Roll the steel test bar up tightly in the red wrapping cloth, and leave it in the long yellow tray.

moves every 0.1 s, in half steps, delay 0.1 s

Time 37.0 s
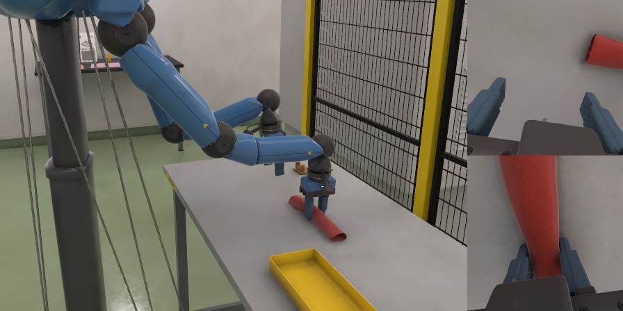C519 R560674603497600509594500533033e489602570 L533651645510600503529500404094e452617653

R499500498500500500490
R500500500500500500490
R500500500500500500490
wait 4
R498470494
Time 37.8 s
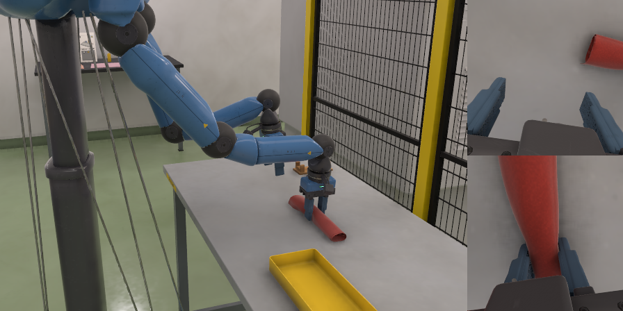C519 R560674603496599509594500533033e489602570 L533651645510600503529500404094e452617653

R498440490
R502420488
R500420483
R495430465
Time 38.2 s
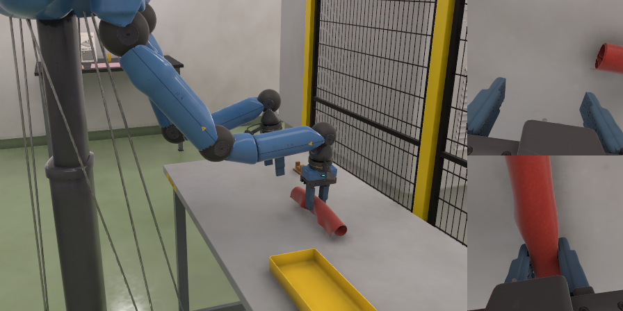C519 R561661600497599509594500533032e487604568 L533651645509600503529500404094e452617653

R495448446
R495472424
R495490407
R494496399498502501500
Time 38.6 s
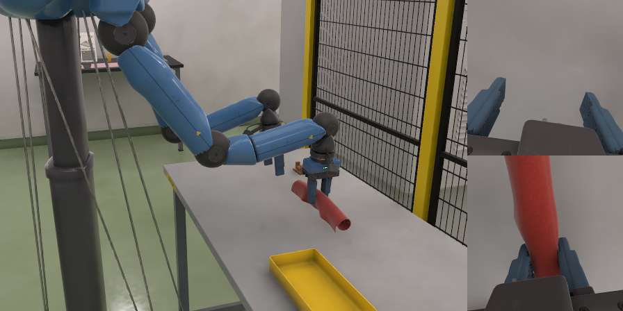C519 R559655584497599510594500533032e484607561 L533651645509600503529500404094e452617653

R494494401
R493494403
R492494402
R492494402
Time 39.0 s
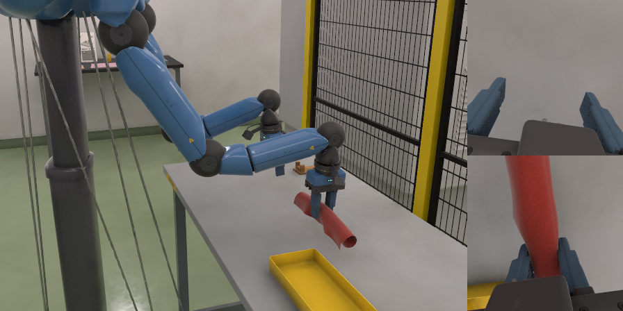C519 R559656562496599509595500532032e481609552 L533651645509600503529500404094e452617653

R492492402499502498500
R493492402
R493494402
R494492401
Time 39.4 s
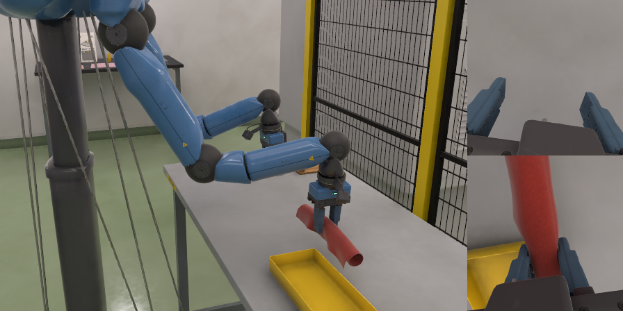C519 R557656537497599510595500532032e480609544 L533651645509600503529500404094e452617653

R494492401
R493492403
R493492403500502500500
R493492402
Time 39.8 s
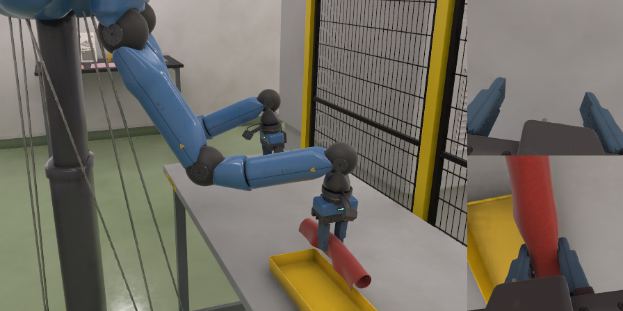C519 R556656518497599510595500531032e482607535 L533651645509600503529500404094e452617653

R494492401
R493492402
R493490408
R495490446
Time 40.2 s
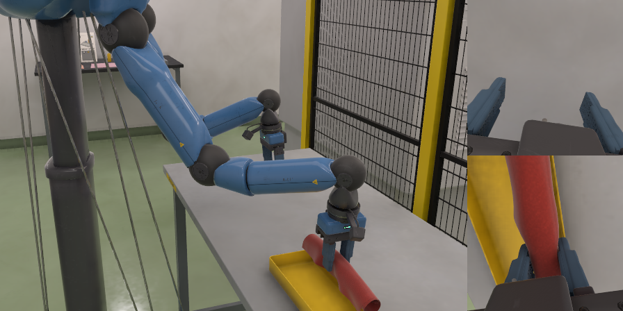C519 R555656496497599510595500531032e485603525 L533651645509600503529500404094e452617653

R498492484
hold
hold
hold
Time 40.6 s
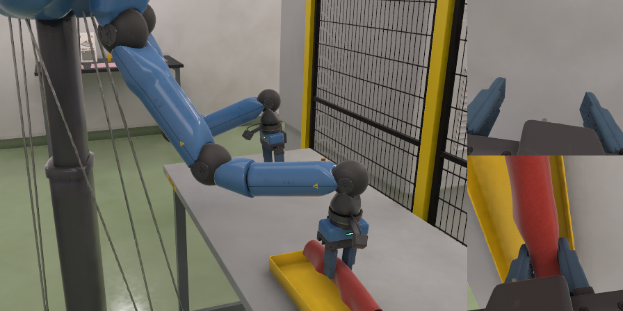C519 R555656494497599510595500531032e486602524 L533651645509600503529500404094e452617653

hold
R498490501
R497488503
hold
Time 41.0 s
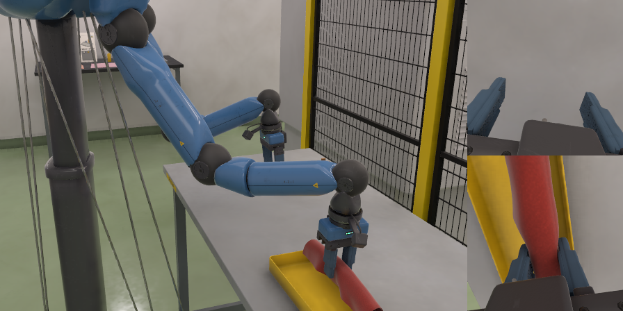C519 R555656494497599510595500531032e485602525 L533651645509600503529500404094e452617653

hold
hold
hold
hold
R498496501
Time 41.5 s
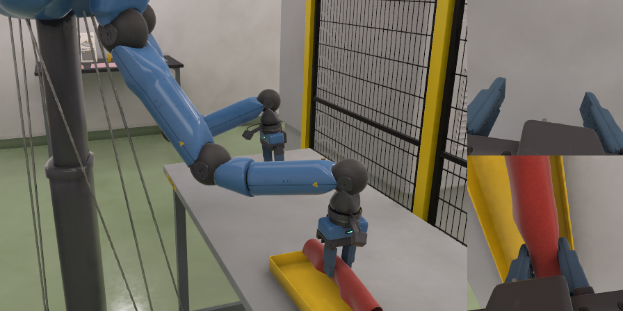C519 R555656494497599510595500531032e485602525 L533651645509600503529500404094e452617653

R497522499
R496550500498502501500
R491558499
R486548497
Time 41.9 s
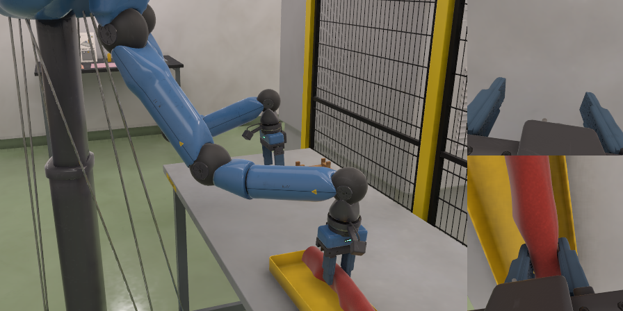C519 R555664494496599509595501530032e485603525 L533651645509600503529500404094e452617653

R478532494
R474518493
R479510496
R488504498
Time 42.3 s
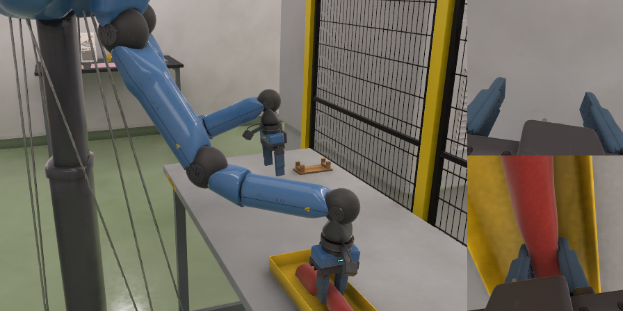C519 R550672493497600509595500530032e482605525 L533651645509600503529500404094e452617653

hold
hold
hold
hold
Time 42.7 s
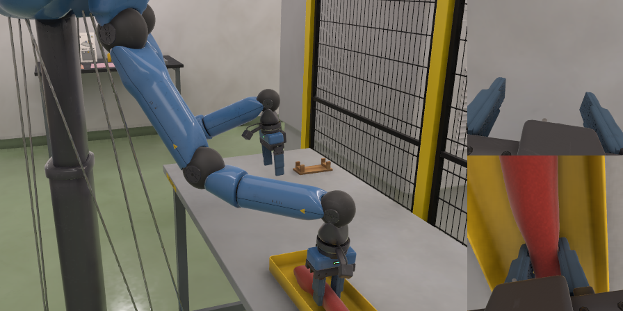C519 R550673492497600509595500530032e481605525 L533651645509600503529500404094e452617653

R496506502500500500519
R496504502
R496502500
hold
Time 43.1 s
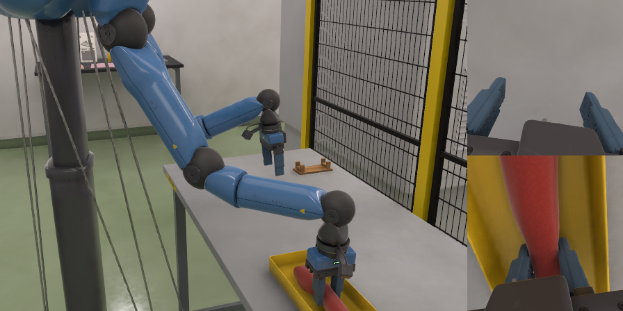C519 R549673493497600509595500530045e481605525 L533651645510600503529500404094e452617653

R502498499
R501492502
R499474503
R498454501
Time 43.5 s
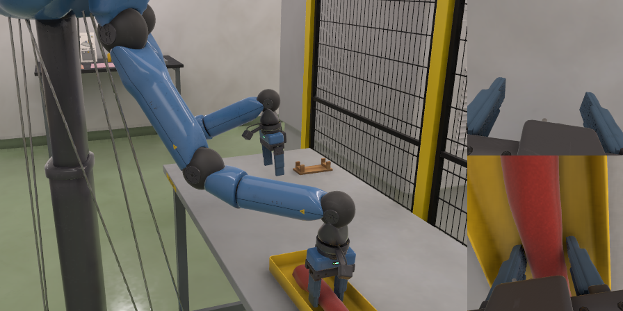C519 R549671492497600509595500530051e481606525 L533651645509600503529500404094e452617653

R500432500
R500418500
R500412500
R500418500
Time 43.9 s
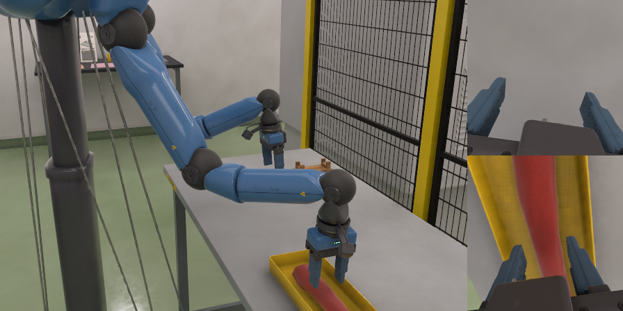C519 R549656493497600509595500530051e481605525 L533651645510600503529500404094e452617653

R500450500
R500484500
R500498500
hold
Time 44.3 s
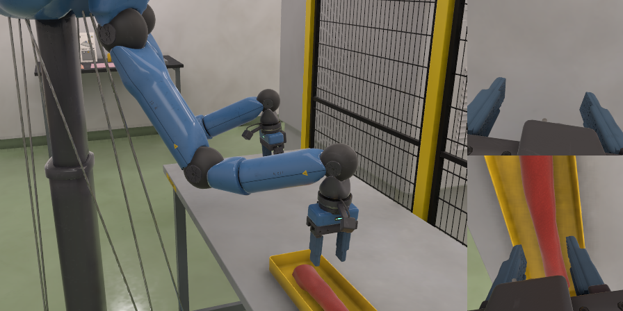C519 R549647492497600509595500530051e482605525 L533651645510600503529500404094e452617653

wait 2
R499500498
R501500497
hold
R500500500
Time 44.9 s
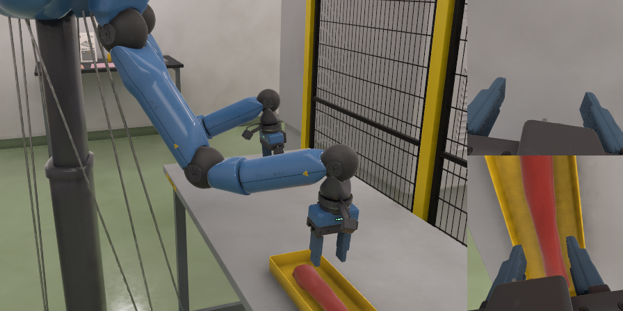C519 R549647492497600509595500530051e482604524 L533651645510600503529500404094e452617653

hold
hold
hold
hold
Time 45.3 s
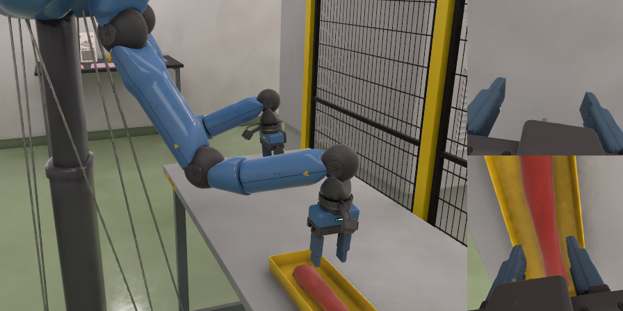C519 R549647492497600509595500530051e482604524 L533651645510600503529500404094e452617653

hold
hold
hold
hold
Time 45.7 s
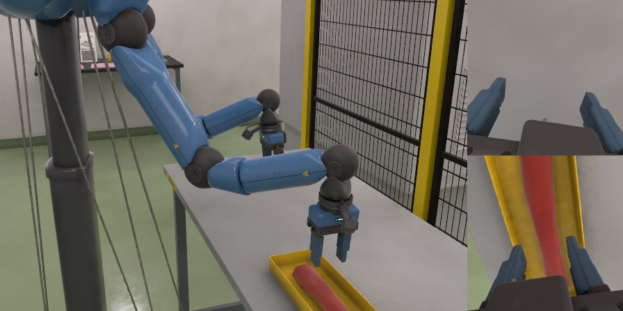C519 R549647492497600509595500530051e482604524 L533651645510600503529500404094e452617653

done
